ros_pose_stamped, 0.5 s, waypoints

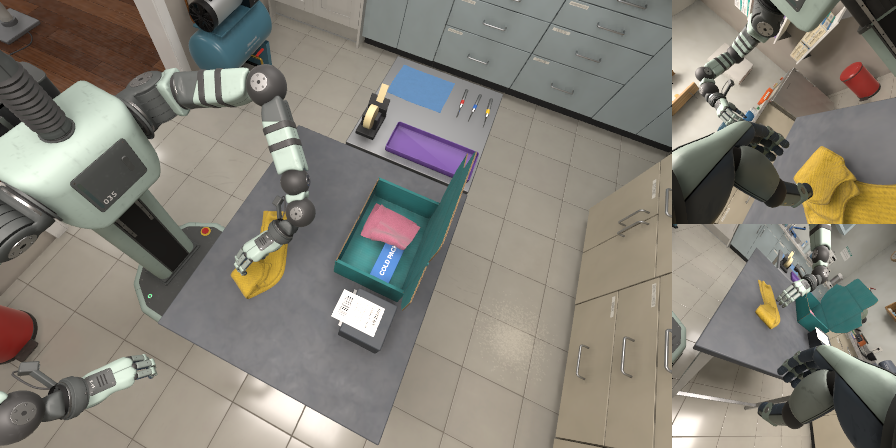R 421 -299 155, 0 1 -100, 42 91 1, 40, tips 13 13 104, 17 66 105, 3 65 105, -10 66 102. L 453 36 85, -13 -29 -95, 41 86 -32, 51, tips 13 -8 104, 18 -72 105, 3 -71 105, -11 -72 102. Base. Camera 758 -142 929, -18 41 -89, 86 50 5
right_pose: {position: {x: 0.4210, y: -0.2995, z: 0.1552}, orientation: {x: -0.215, y: -0.977, z: -0.004, w: 0.000}}
right_gripper: {position: 0.0399}
right_thumb: {thumb_x: 0.0128, thumb_y: 0.0130, thumb_z: 0.1043}
right_index: {index_x: 0.0175, index_y: 0.0657, index_z: 0.1049}
right_middle: {middle_x: 0.0034, middle_y: 0.0652, middle_z: 0.1049}
right_ring: {ring_x: -0.0105, ring_y: 0.0663, ring_z: 0.1017}
left_pose: {position: {x: 0.4532, y: 0.0358, z: 0.0854}, orientation: {x: -0.218, y: -0.963, z: 0.157, w: 0.030}}
left_gripper: {position: 0.0511}
left_thumb: {thumb_x: 0.0125, thumb_y: -0.0077, thumb_z: 0.1042}
left_index: {index_x: 0.0178, index_y: -0.0716, index_z: 0.1052}
left_middle: {middle_x: 0.0032, middle_y: -0.0711, middle_z: 0.1050}
left_ring: {ring_x: -0.0107, ring_y: -0.0718, ring_z: 0.1021}
base: {forward: 0.0000, left: 0.0000, turn_left: 0.000}

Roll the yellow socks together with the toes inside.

right_pose: {position: {x: 0.4215, y: -0.3003, z: 0.1551}, orientation: {x: -0.215, y: -0.977, z: -0.004, w: 0.000}}
right_gripper: {position: 0.0401}
right_thumb: {thumb_x: 0.0129, thumb_y: 0.0128, thumb_z: 0.1043}
right_index: {index_x: 0.0174, index_y: 0.0658, index_z: 0.1048}
right_middle: {middle_x: 0.0035, middle_y: 0.0653, middle_z: 0.1049}
right_ring: {ring_x: -0.0104, ring_y: 0.0665, ring_z: 0.1017}
left_pose: {position: {x: 0.4368, y: 0.0010, z: 0.0930}, orientation: {x: -0.282, y: -0.948, z: -0.140, w: -0.043}}
left_gripper: {position: 0.0513}
left_thumb: {thumb_x: 0.0126, thumb_y: -0.0074, thumb_z: 0.1041}
left_index: {index_x: 0.0178, index_y: -0.0721, index_z: 0.1052}
left_middle: {middle_x: 0.0032, middle_y: -0.0714, middle_z: 0.1050}
left_ring: {ring_x: -0.0107, ring_y: -0.0715, ring_z: 0.1022}
base: {forward: -0.0001, left: 0.0000, turn_left: 0.000}
